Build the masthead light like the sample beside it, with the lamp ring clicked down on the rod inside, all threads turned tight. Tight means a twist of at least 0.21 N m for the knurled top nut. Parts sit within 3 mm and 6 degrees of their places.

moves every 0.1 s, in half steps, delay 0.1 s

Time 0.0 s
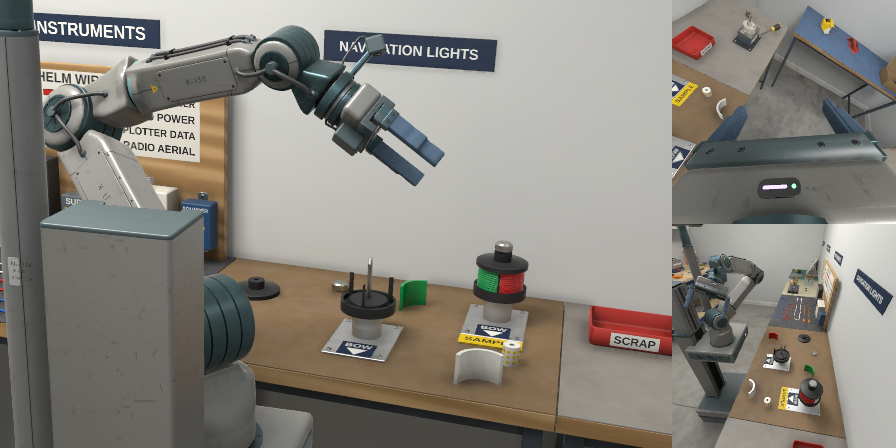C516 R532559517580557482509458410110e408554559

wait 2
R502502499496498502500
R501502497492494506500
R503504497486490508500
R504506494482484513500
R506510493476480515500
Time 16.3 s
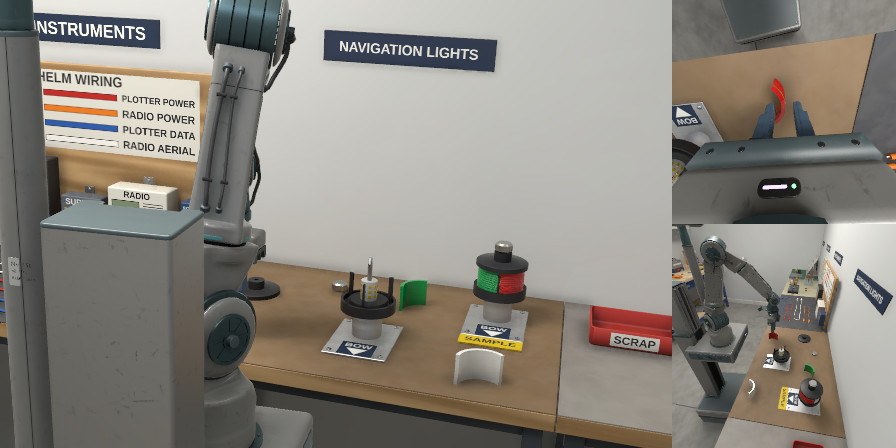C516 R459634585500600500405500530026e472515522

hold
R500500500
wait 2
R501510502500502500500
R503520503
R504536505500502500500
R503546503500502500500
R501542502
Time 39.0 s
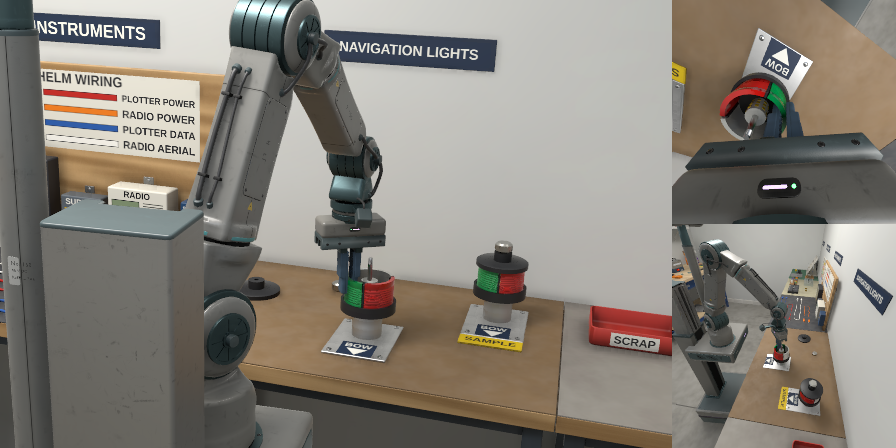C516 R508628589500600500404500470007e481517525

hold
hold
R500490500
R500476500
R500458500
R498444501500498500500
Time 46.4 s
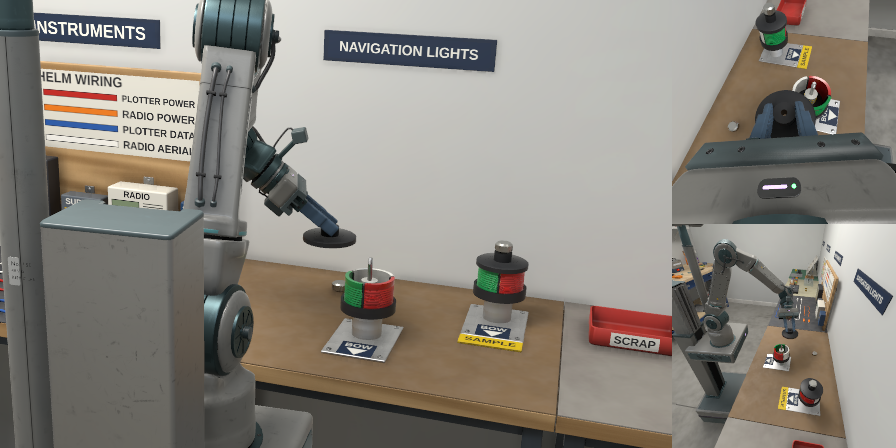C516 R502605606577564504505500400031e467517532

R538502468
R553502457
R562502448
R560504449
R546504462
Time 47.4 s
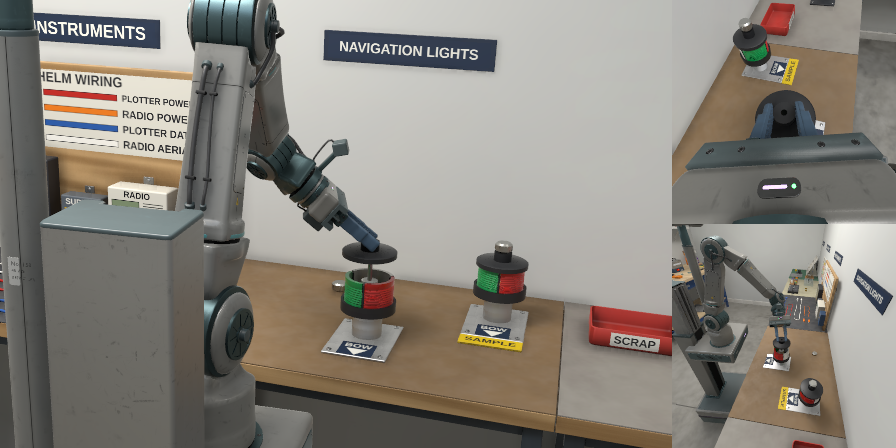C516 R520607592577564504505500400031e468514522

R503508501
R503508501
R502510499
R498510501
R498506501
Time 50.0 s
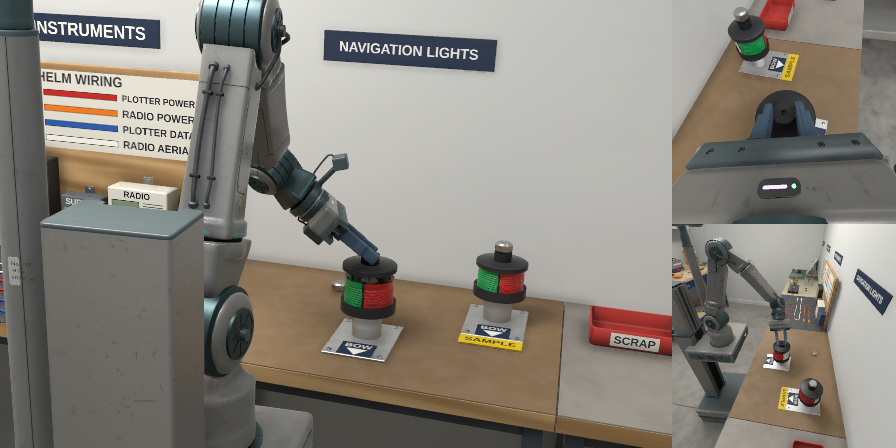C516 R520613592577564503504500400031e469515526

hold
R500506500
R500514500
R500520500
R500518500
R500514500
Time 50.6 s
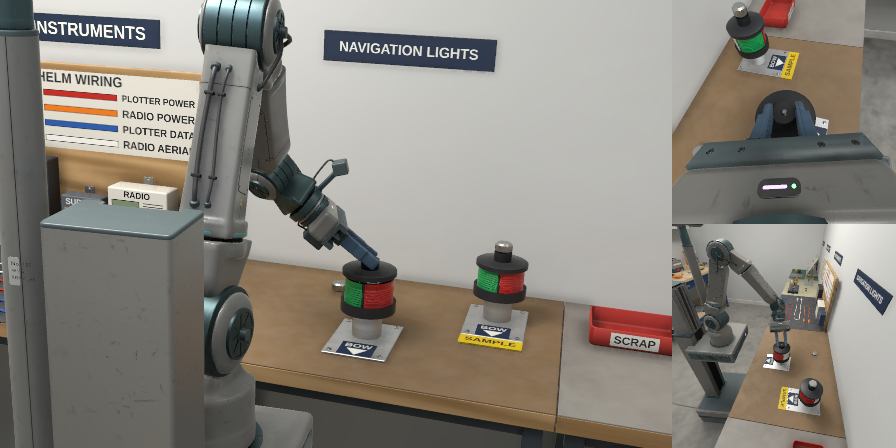C516 R520616592577564504505500400031e470516528

R500508500
hold
hold
R500502500500500500511
hold
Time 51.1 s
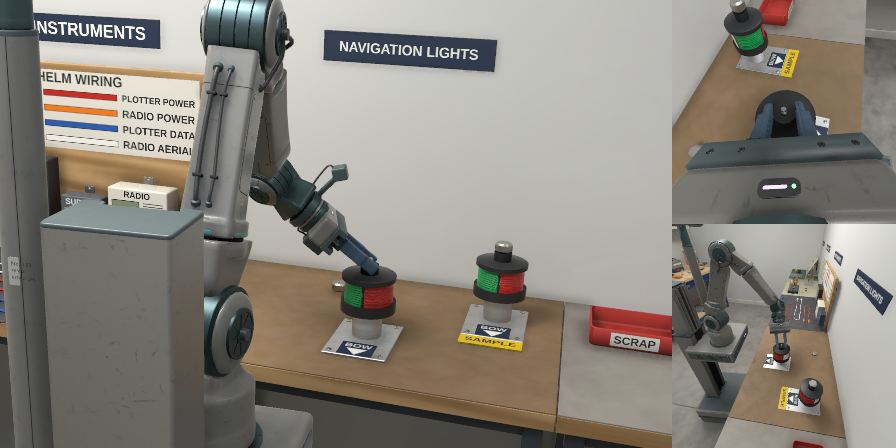C516 R520617592577564503505500400031e470516530

hold
hold
R500492500
R500478500
R500458504501500502500
R497442512501502506500
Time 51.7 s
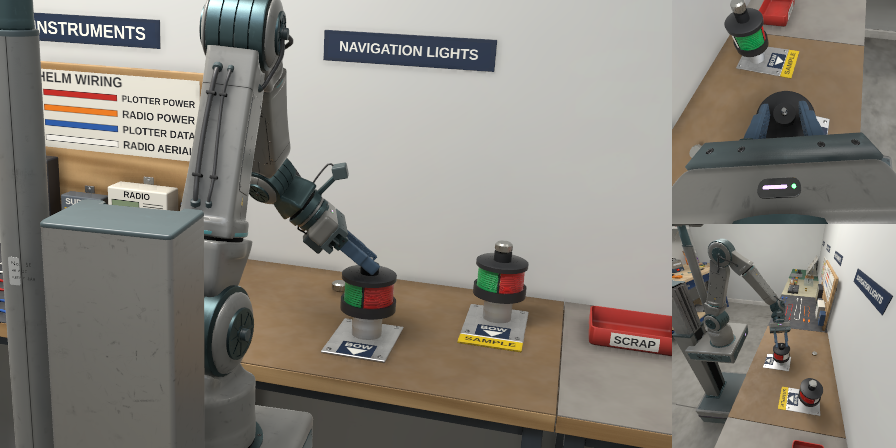C516 R520616592577564503505500400042e470516529

R492446532500504515500
R488468556499506527500
R485498579499506538510e536518541
R482526596500508544500
R480552603502510548500
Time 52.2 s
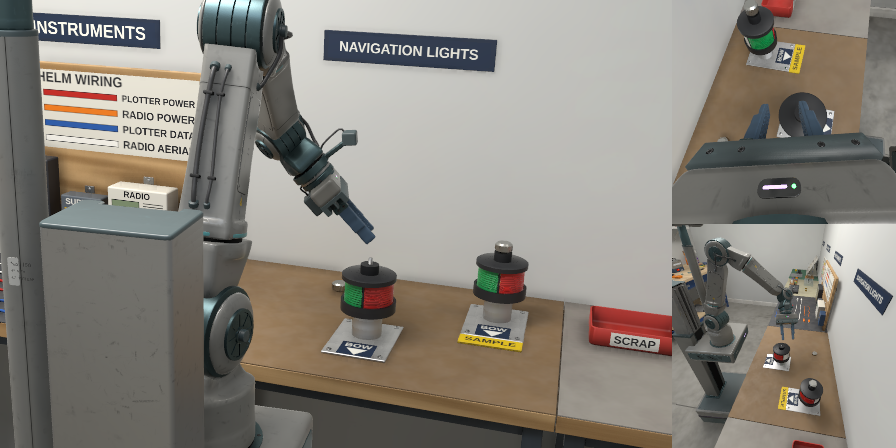C516 R517607603565576501501500400047e471516528

R477574609502510549500
R475588610503508551500
R474594608505508550500
R476594603506510548500
R477590596506508543500
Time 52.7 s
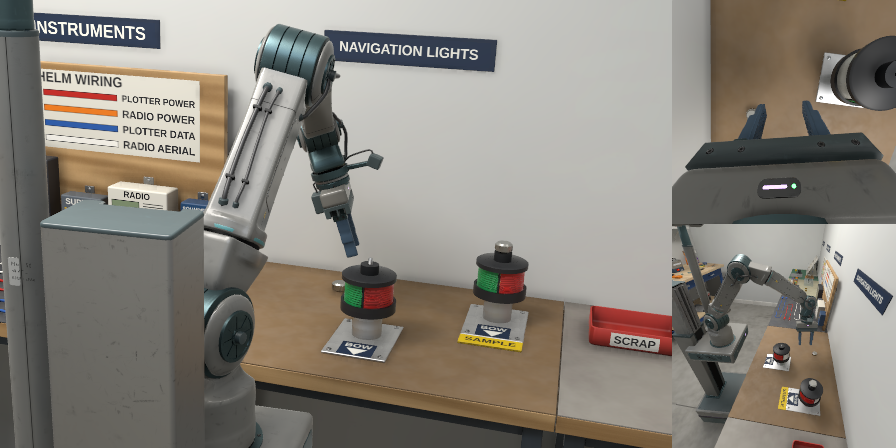C516 R511624629527596498493499400052e488531551

R482574576505506535500
R488552551504504524500
R493530527503504512500
R496512511502502505500
hold
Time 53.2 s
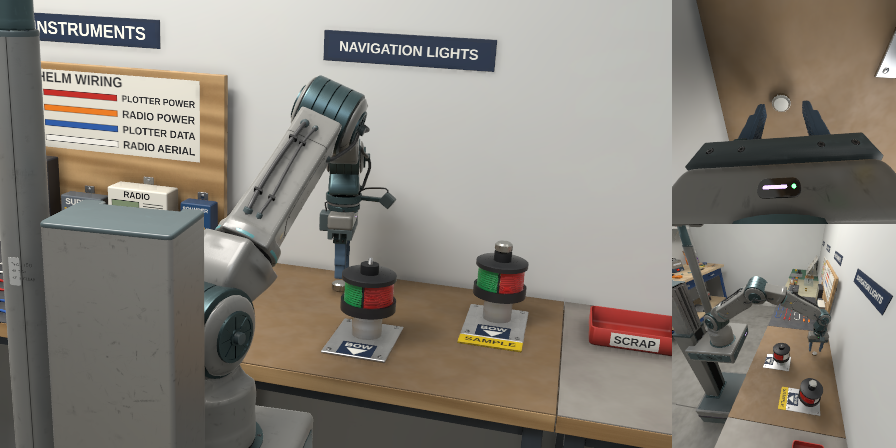C516 R507640646501600500487500401052e499549565

hold
hold
hold
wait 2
R499508503
R499516503
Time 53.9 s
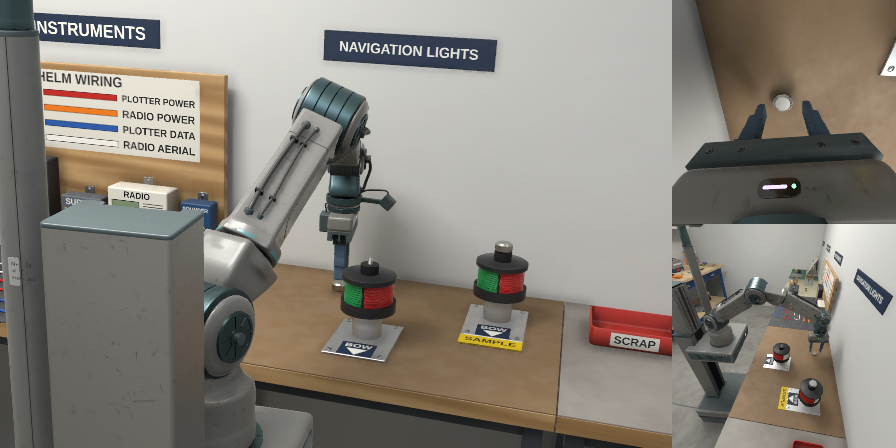C516 R506641647500600500487500401052e499549565

R497528503
R497534503
R498534501
R500524500
R500510500
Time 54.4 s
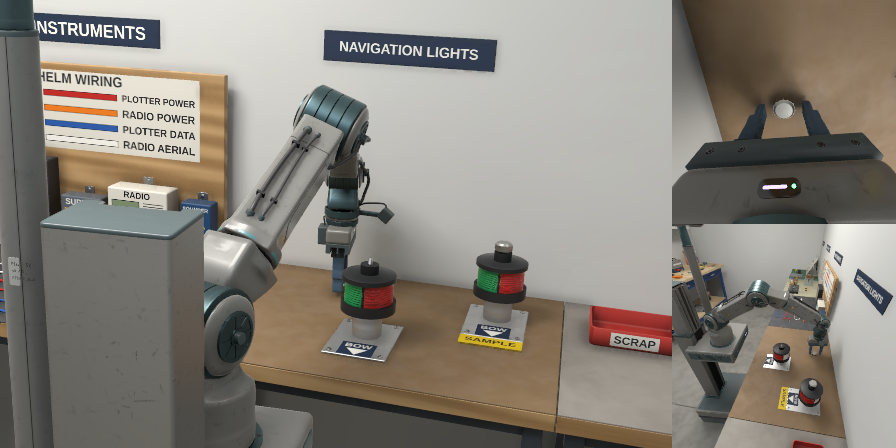C516 R506648647500600500487500401052e499552567

hold
hold
R502500499500500500460
R502500499500500500460
R500500500500500500460
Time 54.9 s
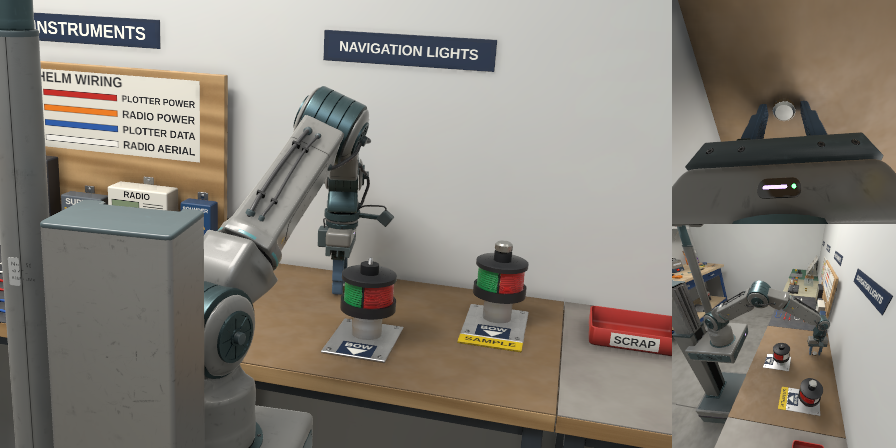C516 R506649647500600500487500401032e499553568

R500500500500500500490
R500500500500500500490
R500500500500500500490
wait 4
R501484497500498500500
R502466490500494500500
R506436473500484500500
R510416449500470500500
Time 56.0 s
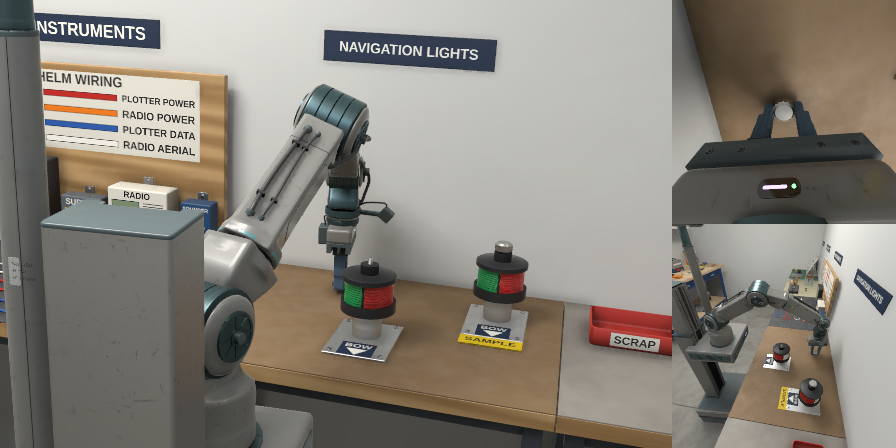C516 R506646647500600500489500401030e499551566

R519400419500452500500
R522398398500440500500
R526396387498432501500
R526398383497430499500
R526406383497428499500
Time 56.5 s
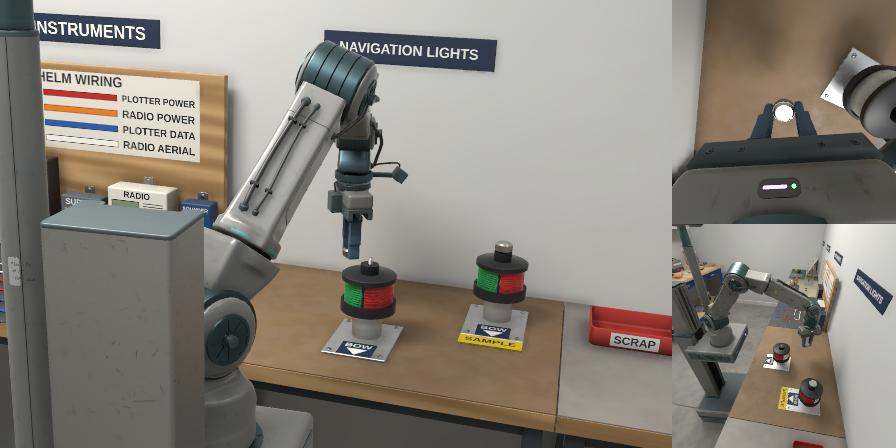C516 R511622627500600501530501405030e501533545

R526420381498430501500
R523450391498434501500e474456404
R523480404498442501500
R517506431498456501500
R511518456498472501500
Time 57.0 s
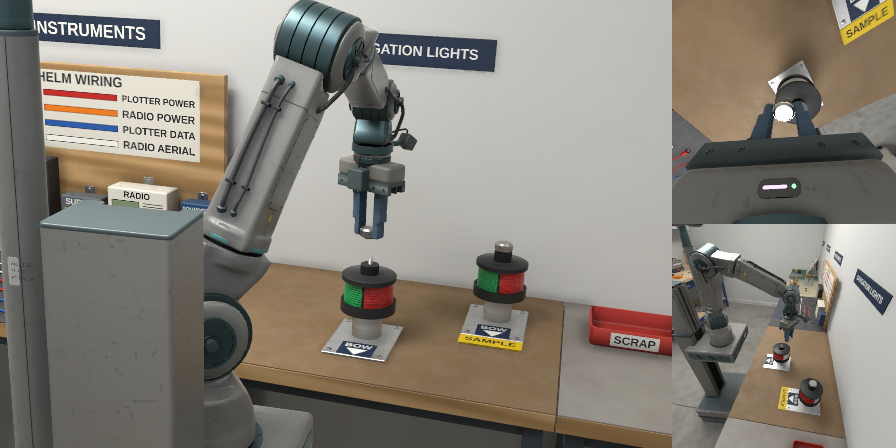C516 R517606599500600500578500437030e494519519

R504516480
R501506493
R500500500500500500500
hold
R500500500
hold
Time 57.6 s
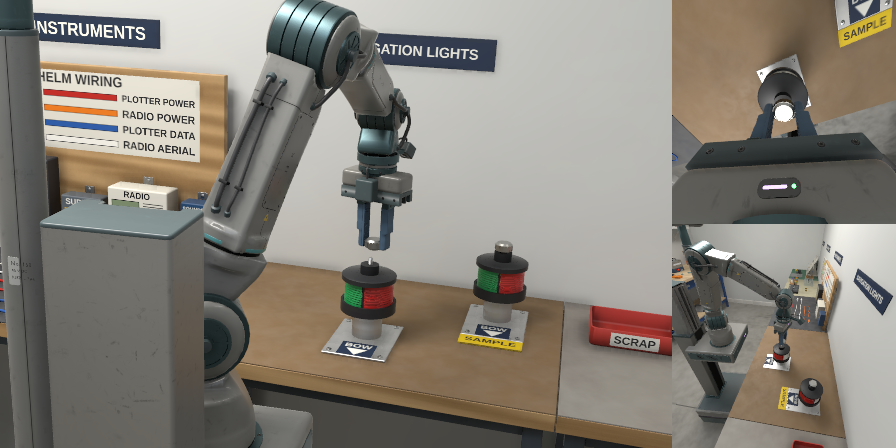C516 R519609593500600500585500448030e493518516

hold
R497504499
R497510497
R497512497
R497512497
R497512497
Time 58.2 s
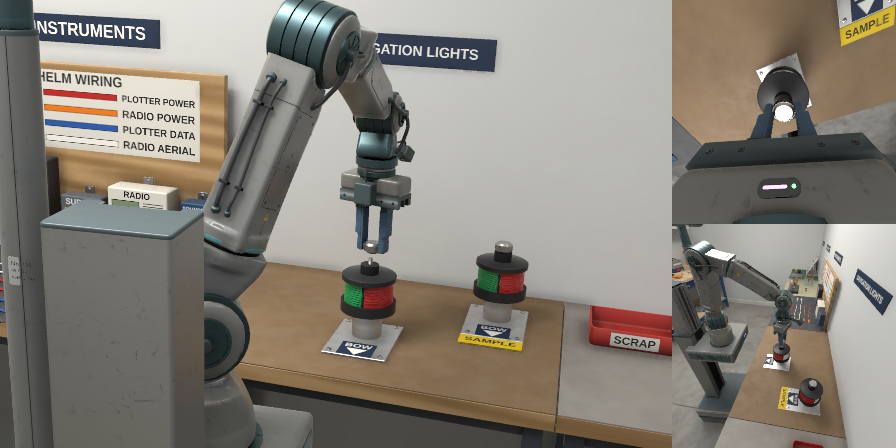C516 R518610593500600500585500448030e493518516

R496510495
R496508495
R496508495
R499510498
R500514500
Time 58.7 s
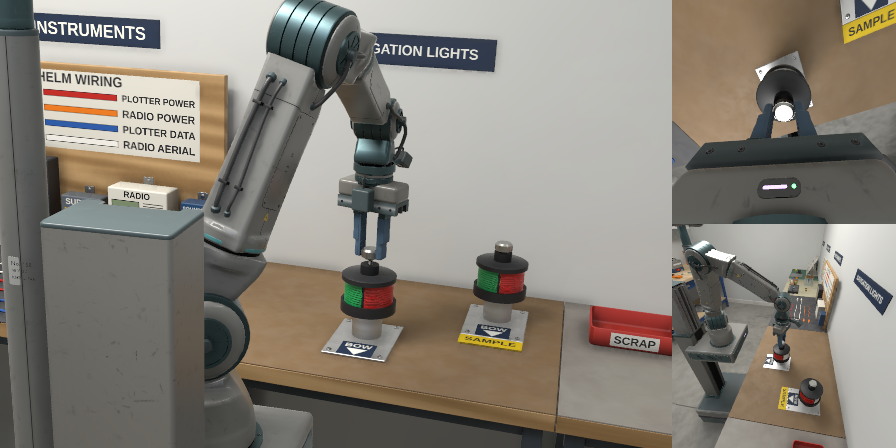C516 R517613592500600500585500447030e493518515

R498510501
hold
hold
R498506501500528500500
R498506501501560502500
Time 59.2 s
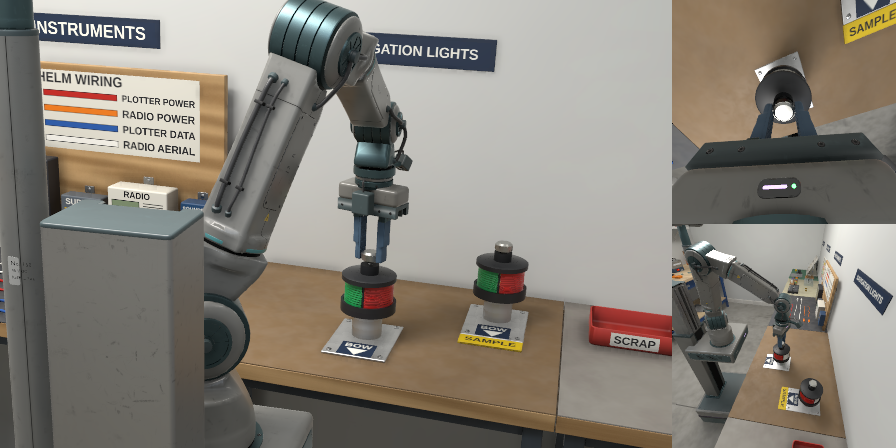C516 R518614592500600500585500447030e494518516

R498506501501592502500
R498506501501610502500
R498504501501622502500
R500504500501624502500
R497504499501624502500
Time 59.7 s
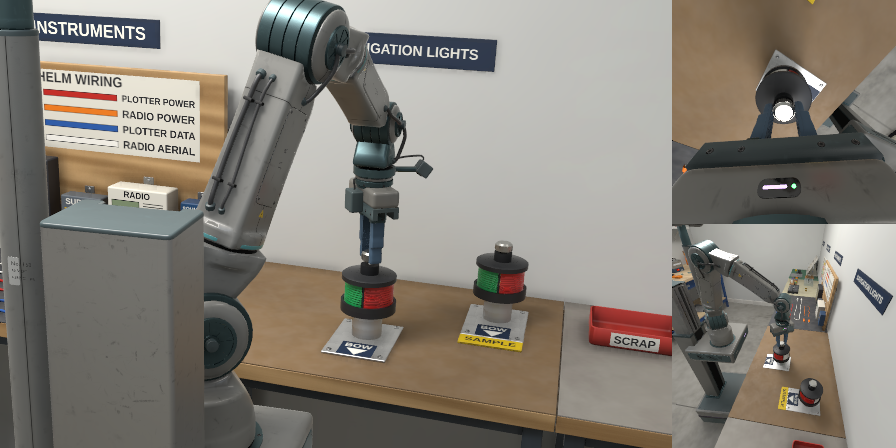C516 R517614592500600500525500403030e489517518

R497504499501624502500
R497504499503624501500
R497504499502624499500
R497504499500624500500
R497504499501624502500
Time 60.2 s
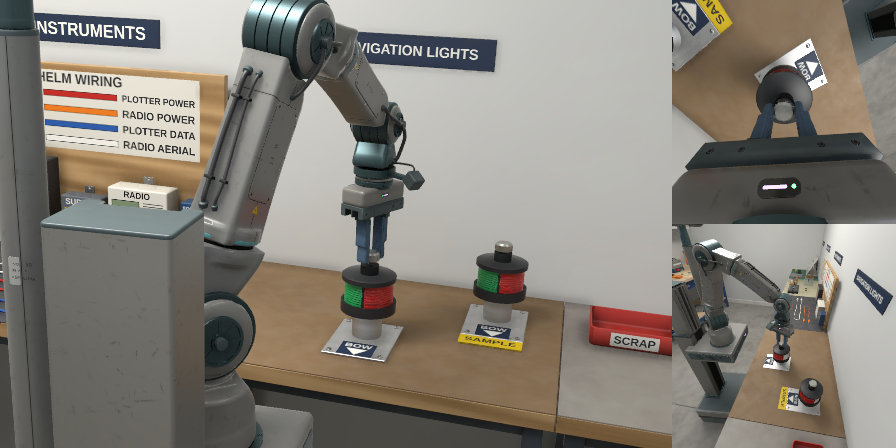C516 R517614592500600500427500432030e485517521

R497504499503624501500
R497504499500626500500
R497504499500626500500e495500504
R497504499501624502500
R497504499501624502500
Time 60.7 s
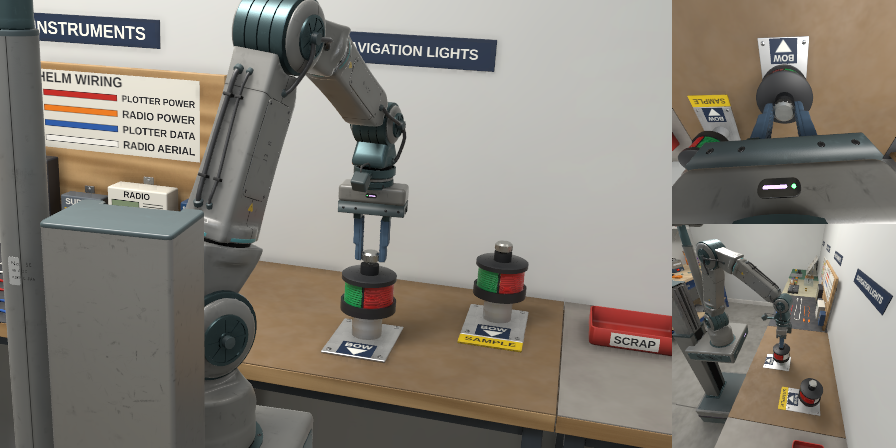C516 R518614592500600500405500532030e482516522

R497504499500624500500
R497504499501624502500
R497504499503624501500
R497502499503624501500
R497502499503624501500
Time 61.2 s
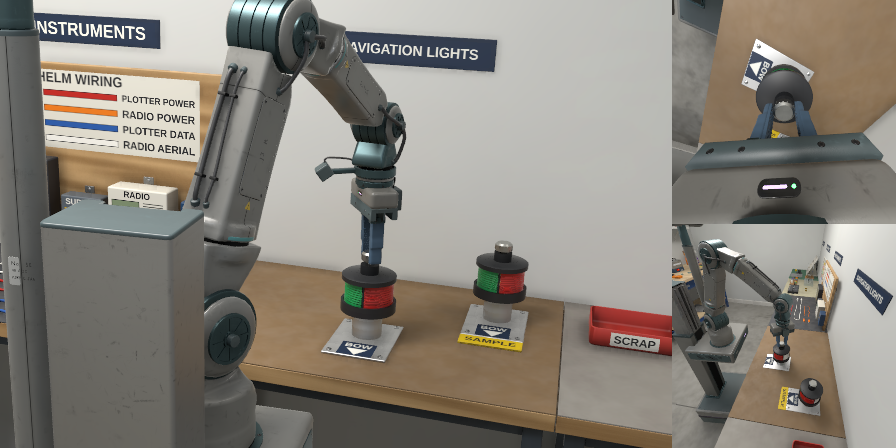C516 R518614592500600500482500598030e480516524

R497502499501624502500
R497502499503624501500
R497502499503624501500
R497502499503624501500
R497502499502624499500
